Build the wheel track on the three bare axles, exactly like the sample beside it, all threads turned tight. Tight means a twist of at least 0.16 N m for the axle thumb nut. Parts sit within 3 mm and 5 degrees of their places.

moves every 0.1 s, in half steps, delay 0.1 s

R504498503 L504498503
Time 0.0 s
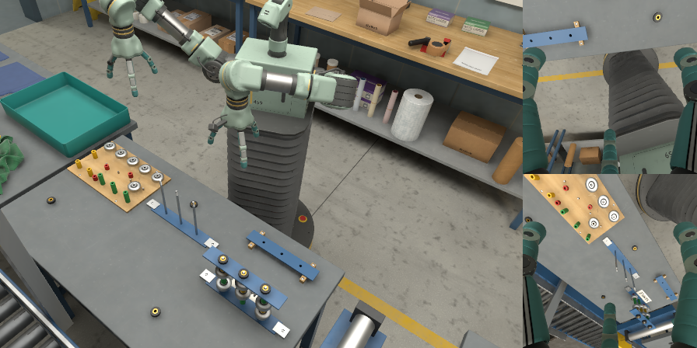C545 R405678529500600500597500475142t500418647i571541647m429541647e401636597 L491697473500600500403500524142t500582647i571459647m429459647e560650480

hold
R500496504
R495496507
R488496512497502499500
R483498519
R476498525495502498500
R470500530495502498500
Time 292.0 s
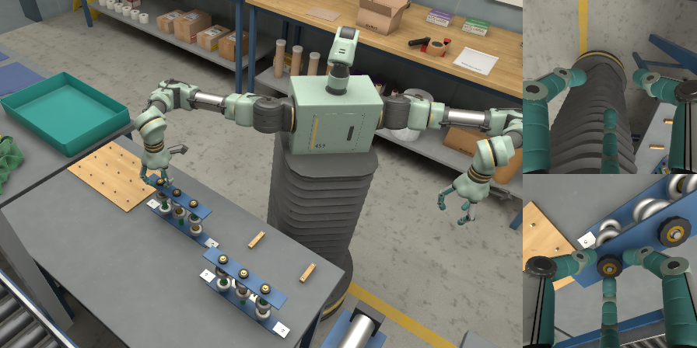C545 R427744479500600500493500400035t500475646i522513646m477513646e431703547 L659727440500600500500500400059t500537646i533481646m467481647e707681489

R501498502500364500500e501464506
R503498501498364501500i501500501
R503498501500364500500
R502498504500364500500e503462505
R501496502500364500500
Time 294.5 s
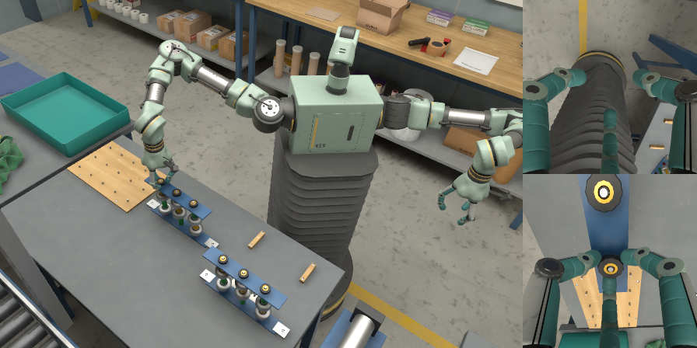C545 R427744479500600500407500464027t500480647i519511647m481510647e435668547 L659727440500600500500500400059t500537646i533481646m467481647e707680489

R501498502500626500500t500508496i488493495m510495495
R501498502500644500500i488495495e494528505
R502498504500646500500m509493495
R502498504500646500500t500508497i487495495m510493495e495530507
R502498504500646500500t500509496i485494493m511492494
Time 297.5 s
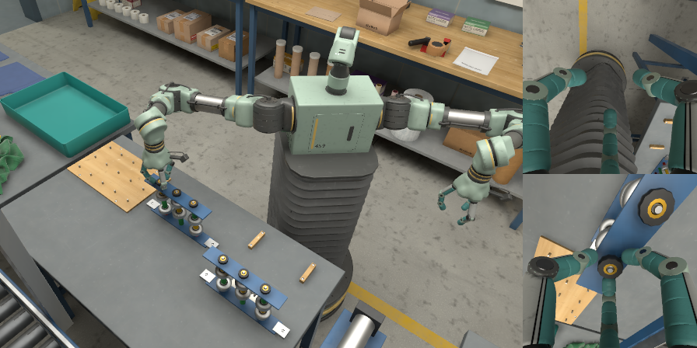C545 R427745479500600500442500418033t500476646i521512646m477512647e431706546 L659727440500600500500500400059t500537646i533481646m467481647e707681489

R501498502500444500500i501501500e499492498
R501498502500402500500
R501496502500372500500
R499498503500366500500
R501496502500364500500e500460504
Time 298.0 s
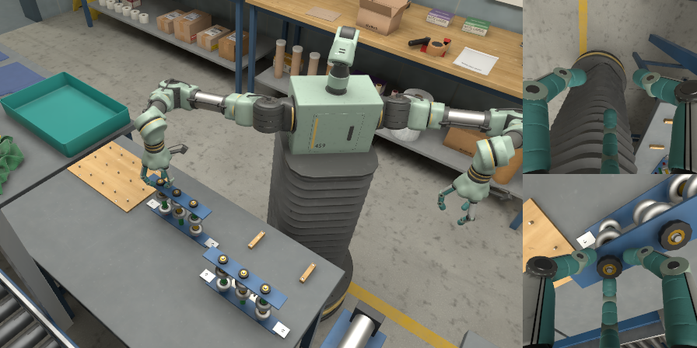C545 R427745479500600500497500400035t500475646i522513646m478512647e431703547 L659727440500600500500500400059t500537646i533481646m467481647e707681489

R501498502500364500500
R501496502500364500500
R501498502500364500500e502464504
R501498502500364500500
R501498502500364500500
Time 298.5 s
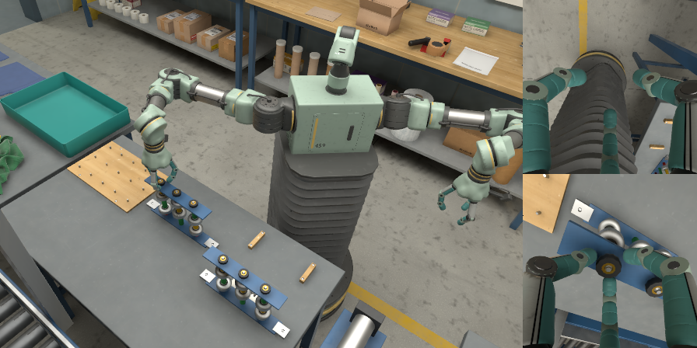C545 R427745479500600500585500448035t500474646i522513646m478512647e432694549 L659727440500600500500500400059t500537646i533481646m467481647e707681489

R500498504500364500500e504464503
R500498504500364500500
R501496502499364498500
R501496502500364500500e503468496
R501496502500364500500
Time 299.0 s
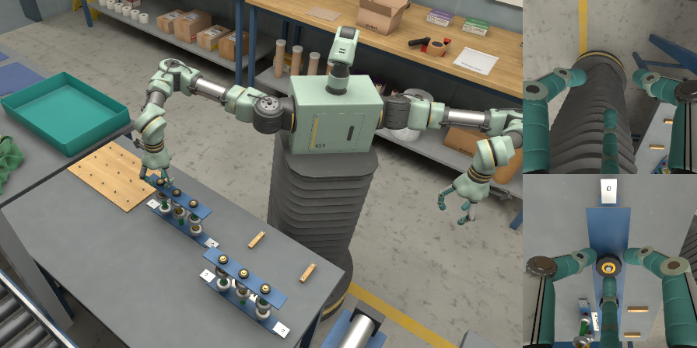C545 R427745479500600500588500548035t500474646i522513646m478512647e432685549 L659727440500600500500500400059t500537646i533481646m467481647e707681489

R501498502500364500500
R501498502500364500500e504470498
R501498502500366500500
R501498502499364498500
R502498504500364500500e505472496
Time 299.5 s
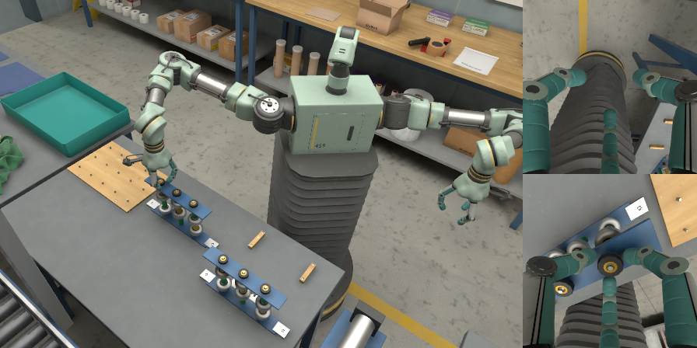C545 R427745479500600500503500600035t500474646i522513646m478512647e433679549 L659727440500600500500500400059t500537646i533481646m467481647e707681489

R501498502500364500500
R501496502500364500500e503480496
R501496502500364500500
R499498503499364498500t500505500i496497500m504498500
R501498502499364498500e505478496
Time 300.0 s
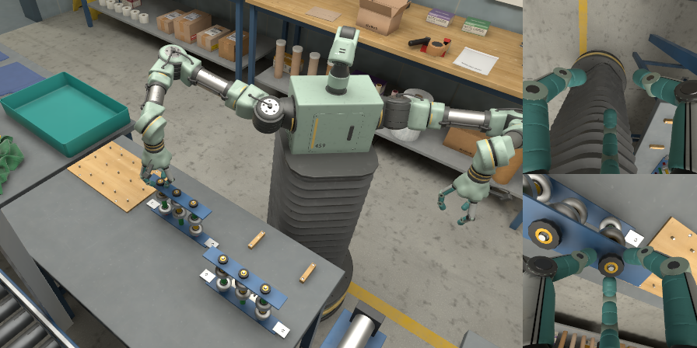C545 R427744479500600500415500552035t500475646i522513646m478512647e434672548 L659727440500600500500500400059t500537646i533481646m467481647e707681489

R501498502500364500500m504498500
R501498502500364500500t500505500i501500500m505498500
R502498504500392500500i501500500m501500500e503484496
R501498502500480500500t500501500i499499500m502499500
R501498502498570501500t500503498i493496498m507497497
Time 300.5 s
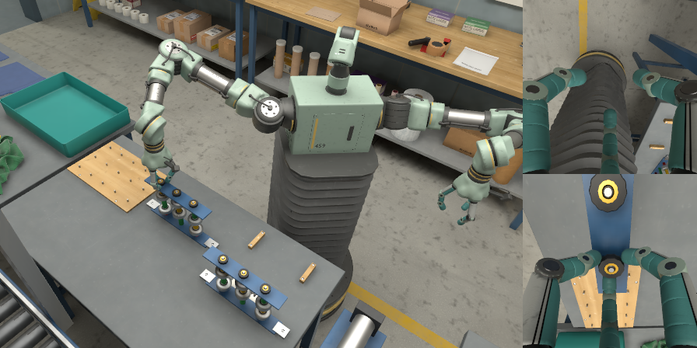C545 R427745479500600500408500461027t500481647i520512647m480511647e436667546 L659727440500600500500500400059t500537646i533481646m467481647e707681489

R498498501500628500500t500504498i491495497m509496496e495522507
R501498502500644500500t500505498m509495496
R501498502500646500500t500506497i491496496m508493495e493528503
R501496502500646500500t500507497i490496496m509492495
R502496504500646500500t500508496i488496495m510492494e494532505
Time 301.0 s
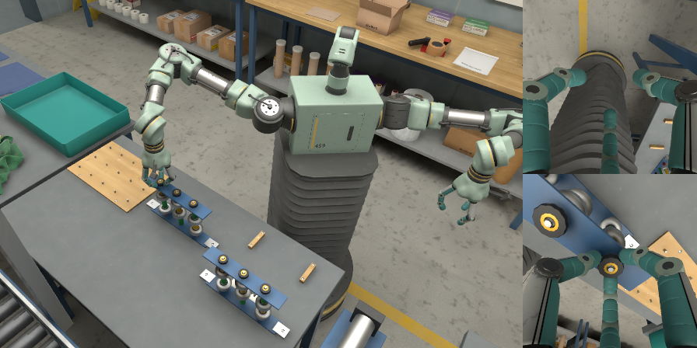C545 R427745479500600500414500551024t500481646i519509647m483511646e435671548 L659727440500600500500500400059t500537646i533481646m467481647e707681489

R502496504500646500500t500509496i486495494m511491494
R502496504500646500500t500510495m512491493
R502496504500646500500e495530503
R502496504500646500500m512491494
R504496503500646500500e494536501
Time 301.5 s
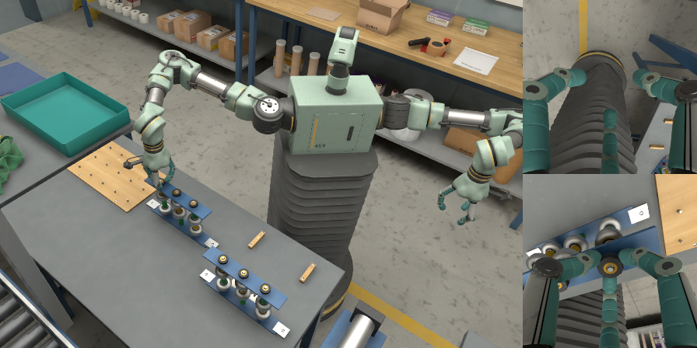C545 R427745479500600500509500600024t500480646i518509646m483510646e434677549 L659727440500600500500500400059t500537646i533481646m467481647e707681489

R504496503500646500500
R504496503500646500500e494540501
R504496503500646500500
R504496503500646500500
R504496503500646500500e495536494
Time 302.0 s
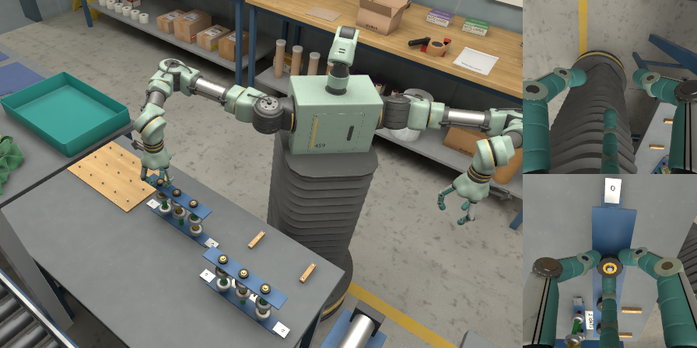C545 R427745479500600500594500535024t500480646i518509646m482509646e433685550 L658727440500600500500500400059t500537646i533481646m467481647e707681489

R504496503500646500500
R504496503500646500500e495542494
R504494503500646500500
R504494503500646500500e496544491 Le499500498
R504494503500646500500
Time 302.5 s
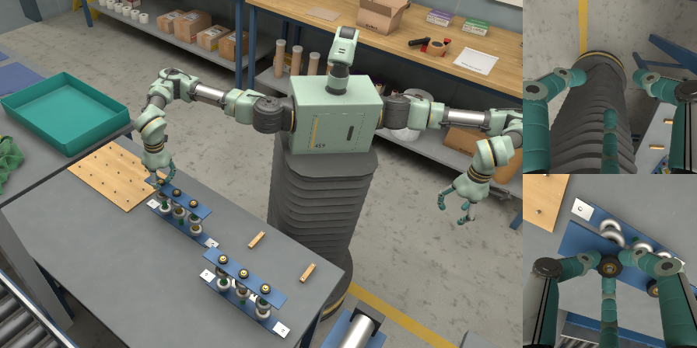C545 R427745479500600500572500431024t500480646i517509646m482509647e432694549 L658727440500600500500500400059t500537646i533481646m467481647e707681489

R504496503500646500500i488496494m513491493
R504496503500644500500t500507497i492497496m508494495e497540490
R504494503500644500500t500502499i498499499m502499499
R503494501500630500500t500499500i501500500m500501500
R501494502500588500500t500497500i502501500m499501500
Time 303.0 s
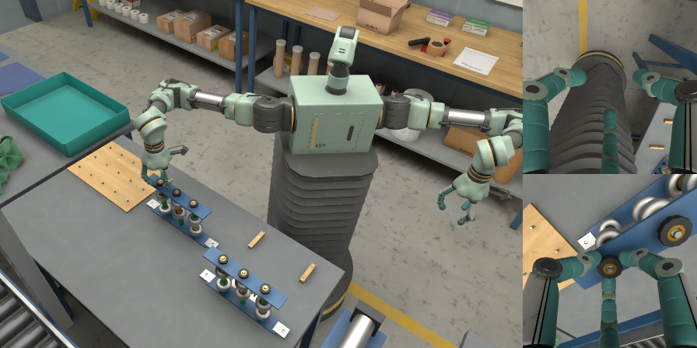C545 R427745479500600500461500408026t500480646i518510646m480511647e431704547 L659727440500600500500500400059t500537646i533481646m467481647e707681489

R501496502t500496500i503502500m497500500
Rt500496500i503502500m497500500
Rt500498500
Rm498501499
R501498502500484500500t500499500i501501500m499501499
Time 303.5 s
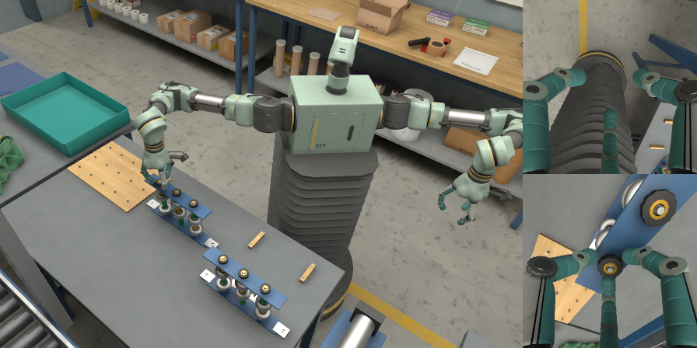C545 R427744479500600500445500416033t500475646i521512646m477511647e431705546 L659727440500600500500500400059t500537646i533481646m467481647e707681489

R501498502500440500500e499490503
R501498502500394500500m500501500
R501498502500364500500
R501496502500358500500e501460511
R501496502500356500500
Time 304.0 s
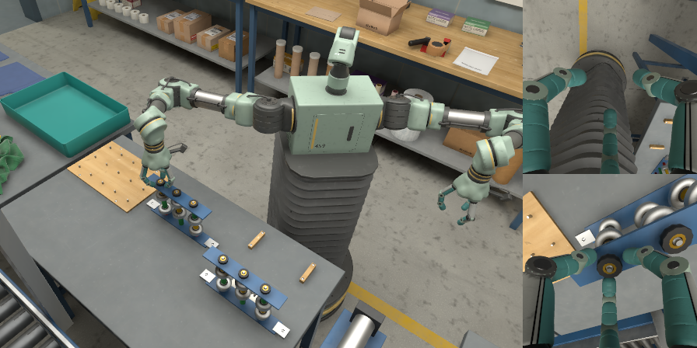C545 R427745479500600500516500401035t500475646i522513646m477512646e431699548 L659727440500600500500500400059t500537646i533481646m467481647e707681489

R501496502499356498500
R501498502500354500500e502460504
R501498502500354500500
R501498502500354500500e503466505
R500498504500356500500
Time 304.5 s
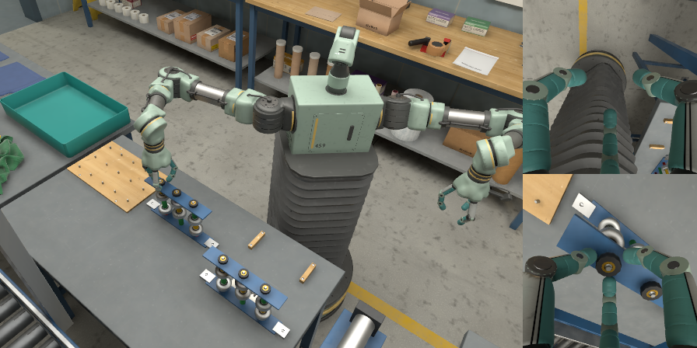C545 R427744479500600500592500461035t500474646i522513646m477512646e432692549 L659727440500600500500500400059t500537646i533481646m467481647e707681489

R500498504500356500500
R501496502500356500500e504464503
R501498502500356500500
R501498502500356500500e503470496
R501498502500354500500
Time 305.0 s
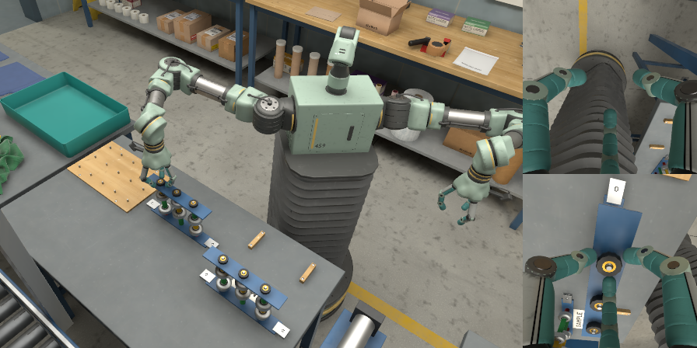C545 R427745479500600500576500565035t500474646i522513646m477512646e433684549 L659727440500600500500500400059t500537646i533481646m467481647e707681489

R501496502499354498500e504472498
R501496502499354498500
R501496502499356498500
R501498502498356501500e505470497
R501498502498356501500t500504500i496498500m504498500
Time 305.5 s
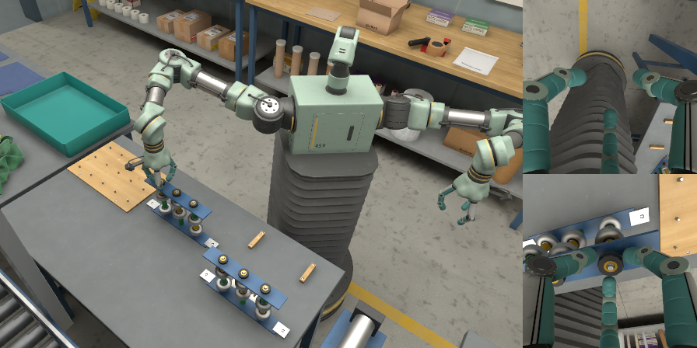C545 R427744479500600500475500597035t500474646i522513646m477512646e434676549 L659727440500600500500500400059t500537646i533481646m467481647e707681489

R501498502500354500500e504478498
R500498504500354500500i496498500m504498500
R501498502500354500500t500504500i500499500m504498500
R501498502500384500500i501500500m504498500e504480494
R501498502500468500500t500499501i501500500m504498500
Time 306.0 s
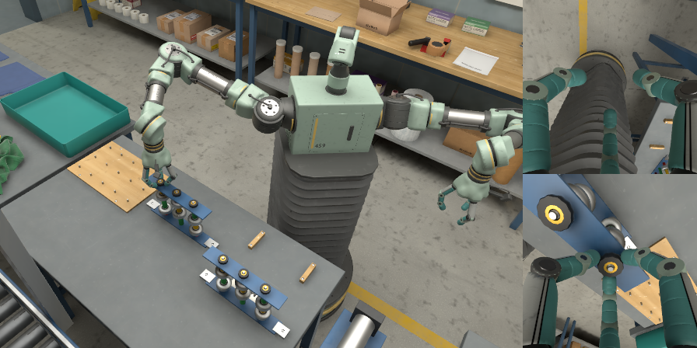C545 R427745479500600500402500520028t500479646i520512647m481510647e435670548 L659727440500600500500500400059t500537646i533481646m467481647e707681489

R501498502500556500500t500503499i492495497m508498497
R499498503500614500500t500510495i484491492m515493492e495520503
R501498502500630500500t500516492i478488488m520489488
R501498502500632500500t500512494i481492491m515489491e493530503
R501496502498632501500t500511495
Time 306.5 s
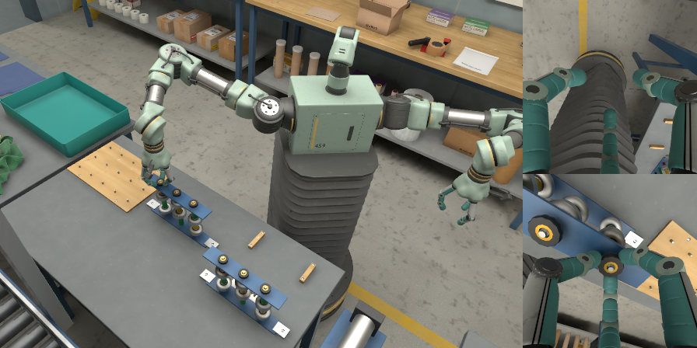C545 R427745479500600500424500565023t500481646i519509646m484510646e435671548 L659727440500600500500500400059t500537646i533481646m467481647e707681489

R501496502498632501500i482493492e495530503
R502496504500632500500i482493492
R502496504500632500500e494532501
R502496504500632500500
R502496504500632500500i482494491m515489491
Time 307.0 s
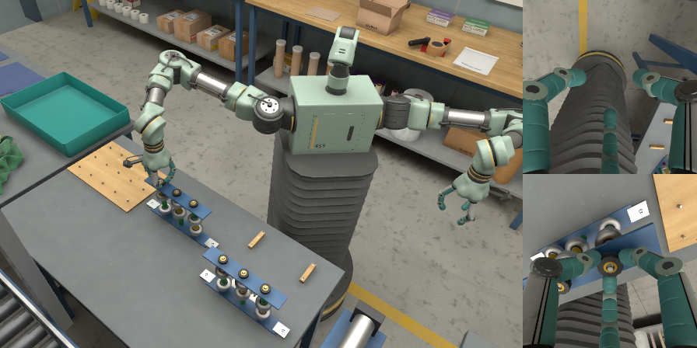C545 R427745479500600500515500599024t500480646i519509646m483509646e434677549 L659727440500600500500500400059t500537646i533481646m467481647e707681489

R502496504500632500500e495530498
R502496504500632500500t500513493i481493490m516489490
R504496503500632500500t500516492i479492489m519488488
R504496503500632500500t500518491i477490487m521487486e495534498
R504496503500632500500t500516492i480492489m519488488
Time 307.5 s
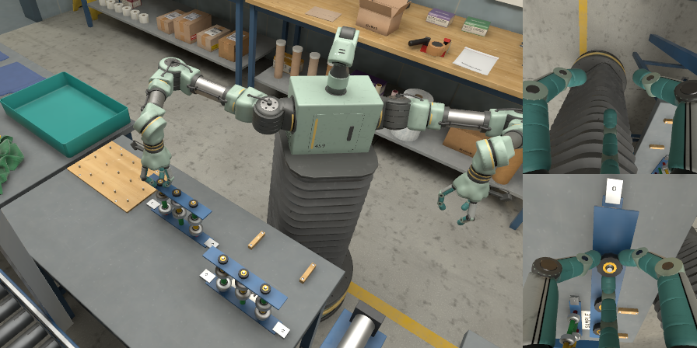C545 R427745479500600500592500540023t500480646i517509646m482508646e433684550 L659727440500600500500500400059t500537646i533481646m467481647e707681489

R504494503500632500500t500517492i478490488m522487487
R504494503500632500500t500518491i478490487m522487486e495536494
R504494503500632500500t500516493i480491490m520489489
R504496503500630500500t500517491i478490487m522487486
R504494503500620500500t500518491
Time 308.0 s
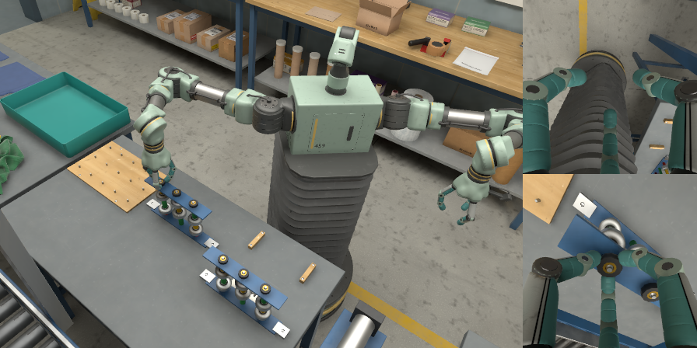C545 R427745479500600500576500435023t500480646i517509646m482509646e432694549 L658727440500600500500500400059t500537646i533481646m467481647e707681489

R504494503500610500500e497532493 Le499500498
R504494503500604500500i477493488m521484486
R504496503499602498500i475495487m519481485
R504494503499604498500
R503494501500604500500i475499488m516476486e497532490
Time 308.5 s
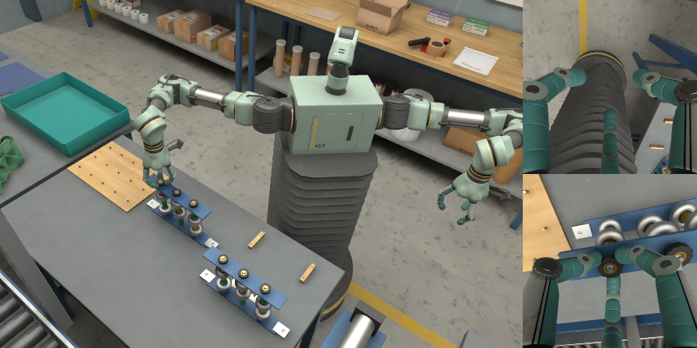C545 R427745479500600500513500401023t500481645i518504645m486515646e431699548 L658727440500600500500500400059t500537646i533481646m467481647e707681489

R501494502500604500500i476502489m515473485
R501494502500592500500i476505490m513470485
R499496503500562500500i477507491m512468485
Rt500511495i486502495m512479490
R496496506t500503499i498498499m503495499
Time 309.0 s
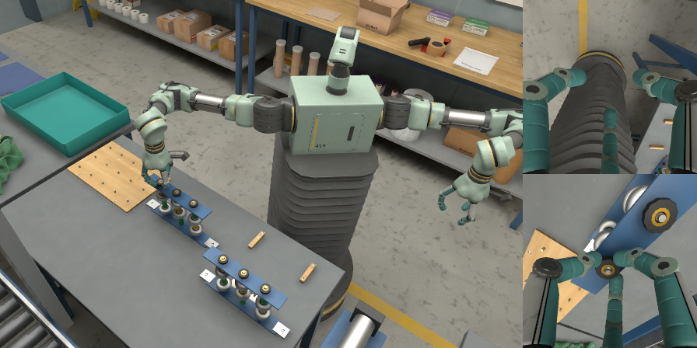C545 R428745479500600500451500413022t500481645i515505644m486517646e431705547 L659727439500600500500500400059t500537646i533481646m467481647e707681489

Rt500499500i502497500m500502500
Rt500498500i503498500m498502500
Rt500497499i502500499m497502499
Rt500495500i505503500m494502500
Rt500495500i505507500m493498500
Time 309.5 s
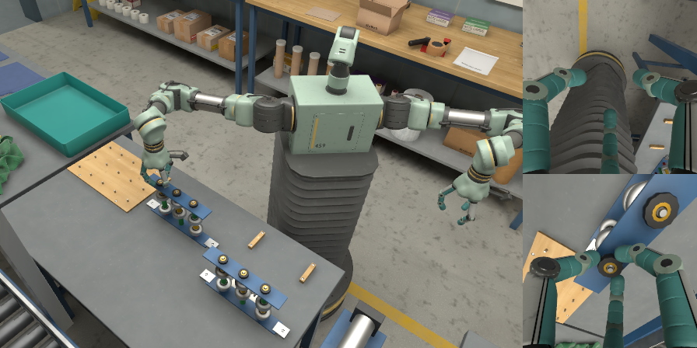C545 R427744479500600500449500414029t500478645i521503645m485520646e431705547 L659727440500600500500500400059t500537646i533481646m467481647e707681489

Rt500496501i504510501m493496501
Rt500497501i502508501m495495501
Rm497496501
Ri500502501m498498500
hold
Rm499499500
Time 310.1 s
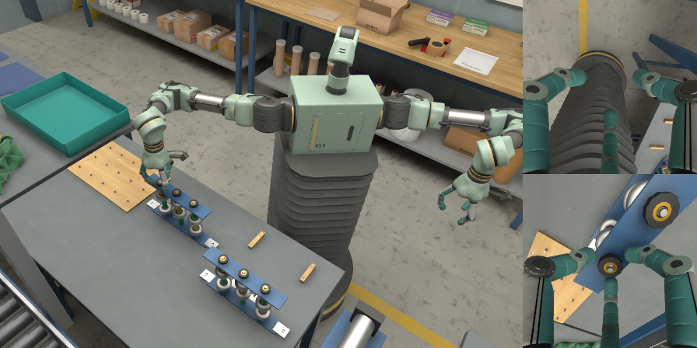C545 R427745479500600500449500414040t500473646i525514647m476514647e431705547 L659727440500600500500500400059t500537646i533481646m467481647e707681489

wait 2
R494480501500496500500t500494500i505503500m495503500
R483462502500490500500t500485500i512507500m488507500
R463446502498478501500i512507500m488507500
R446442504498468501500t500490500
R435442503500460500500
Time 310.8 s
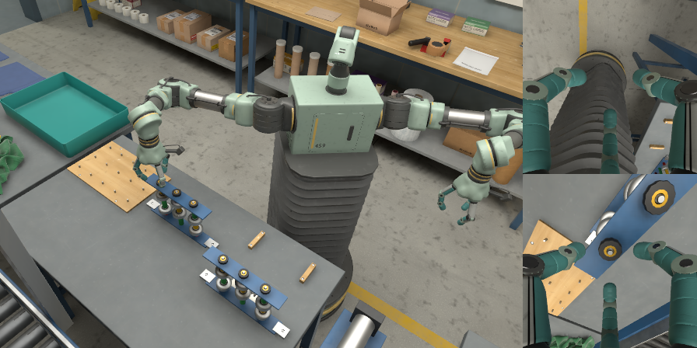C545 R423738479500600500456500410064t500459647i535520647m466520647e431701546 L659727440500600500500500400059t500537646i533481646m467481647e707681489

R432444502500456500500
R432444502501454502500e494450483
R435446503499456503500
R439450503501462502500
R450458502500470500500
